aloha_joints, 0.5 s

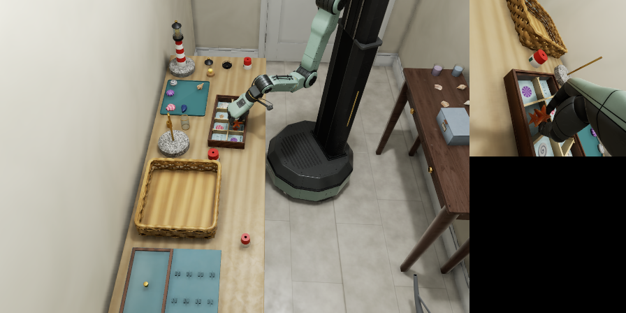R joints -23 8 111 -20 -86 3, 585 141 59, 4 -27 -96, 98 18 -1, 9, tips 19 37 149, 21 76 150, 8 53 80, -13 50 71. Torso joints 633. Base. Camera 1041 1440 1522, -20 -59 -79, -94 33 0
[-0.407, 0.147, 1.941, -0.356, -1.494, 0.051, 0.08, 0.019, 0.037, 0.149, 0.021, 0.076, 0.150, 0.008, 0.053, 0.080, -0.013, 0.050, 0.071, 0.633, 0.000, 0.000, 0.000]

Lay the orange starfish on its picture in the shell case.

[-0.413, 0.126, 1.874, -0.372, -1.423, 0.090, 0.00, 0.020, 0.043, 0.147, 0.022, 0.070, 0.148, 0.008, 0.053, 0.080, -0.013, 0.050, 0.071, 0.633, 0.000, 0.000, 0.000]
